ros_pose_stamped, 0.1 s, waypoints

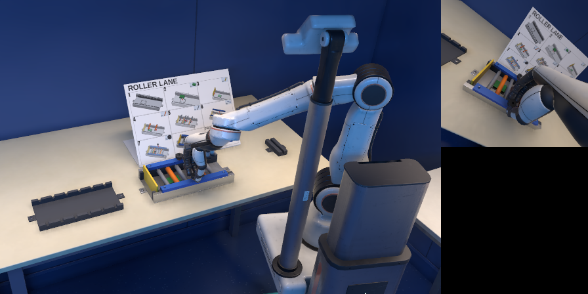R 296 385 75, 2 3 -100, 96 28 2, 18, tips 21 44 176, 34 83 178, 8 84 177, -14 61 79, -31 59 72. Base. Camera -1006 612 1054, 81 -19 -55, -18 -98 7
pose: {position: {x: 0.2955, y: 0.3855, z: 0.0753}, orientation: {x: -0.602, y: -0.798, z: -0.015, w: 0.002}}
gripper: {position: 0.0181}
thumb: {thumb_x: 0.0212, thumb_y: 0.0442, thumb_z: 0.1763}
index: {index_x: 0.0338, index_y: 0.0833, index_z: 0.1778}
middle: {middle_x: 0.0082, middle_y: 0.0839, middle_z: 0.1773}
ring: {ring_x: -0.0143, ring_y: 0.0609, ring_z: 0.0795}
little: {little_x: -0.0310, little_y: 0.0591, little_z: 0.0723}
base: {forward: 0.0000, left: 0.0000, turn_left: 0.000}

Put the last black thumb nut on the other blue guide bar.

pose: {position: {x: 0.2957, y: 0.3853, z: 0.0735}, orientation: {x: -0.762, y: -0.647, z: -0.010, w: 0.000}}
gripper: {position: 0.0036}
thumb: {thumb_x: 0.0221, thumb_y: 0.0586, thumb_z: 0.1723}
index: {index_x: 0.0328, index_y: 0.0785, index_z: 0.1763}
middle: {middle_x: 0.0080, middle_y: 0.0762, middle_z: 0.1742}
ring: {ring_x: -0.0148, ring_y: 0.0606, ring_z: 0.0798}
little: {little_x: -0.0304, little_y: 0.0590, little_z: 0.0724}
base: {forward: 0.0001, left: 0.0000, turn_left: -0.001}
